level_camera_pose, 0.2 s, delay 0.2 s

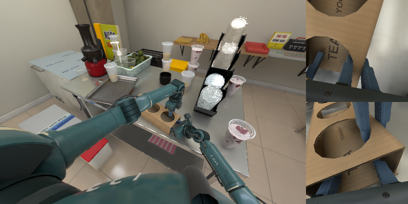R 111 558 419, -55 46 70, 79 0 62, 58. L 118 523 472, -3 100 -1, 64 2 76, 15. Base. Head 18 42. Camera 575, 0 67 74, 100 0 0
R528640355445546570579500562058 L530631368497600499564502576015 B500500500 E500500

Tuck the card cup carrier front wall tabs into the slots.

R528645354446550567578500562058 L529633368496600499564503576010
